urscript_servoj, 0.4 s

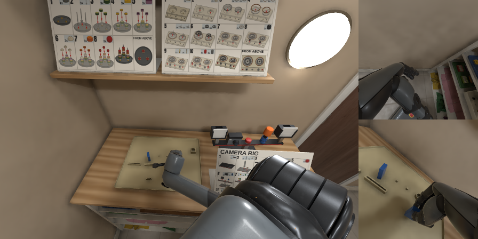R joints -14 19 -22 106 -22 -72 72, 446 -291 951, 0 0 -100, 73 -68 0, 8, tips 17 33 124, 24 57 125, 6 58 124, -14 42 57. L joints -28 6 9 74 61 -34 19, 245 303 725, 26 -76 -60, -49 -64 59, 96, tips 17 13 122, 29 -106 123, 6 -107 125, -18 -107 121. Torso joints 894. Base. Head -40 42. Camera 114 -54 1656, 57 -48 -67, -64 -77 0
servoj([-0.2470, 0.3352, -0.3905, 1.8552, -0.3896, -1.2534, 1.2502]) # right
rq_move(233) # right
set_thumb([0.017, 0.033, 0.124]) # right
set_index([0.024, 0.057, 0.125]) # right
set_middle([0.006, 0.058, 0.124]) # right
set_ring([-0.014, 0.042, 0.057]) # right
servoj([-0.4803, 0.1128, 0.1617, 1.2840, 1.0709, -0.5992, 0.3348]) # left
rq_move(0) # left
set_thumb([0.017, 0.013, 0.122]) # left
set_index([0.029, -0.106, 0.123]) # left
set_middle([0.006, -0.107, 0.125]) # left
set_ring([-0.018, -0.107, 0.121]) # left
set_torso([0.894])
set_base([0.000, 0.000, 0.0000])
set_head([-0.6968, 0.7317])

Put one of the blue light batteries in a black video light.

servoj([-0.2173, 0.3690, -0.3478, 1.9392, -0.3182, -1.3367, 1.1870]) # right
rq_move(255) # right
set_thumb([0.018, 0.046, 0.120]) # right
set_index([0.023, 0.049, 0.123]) # right
set_middle([0.006, 0.053, 0.121]) # right
set_ring([-0.013, 0.043, 0.056]) # right
servoj([-0.4806, 0.1125, 0.1615, 1.2853, 1.0687, -0.5995, 0.3370]) # left
set_base([0.000, 0.000, 0.0002])
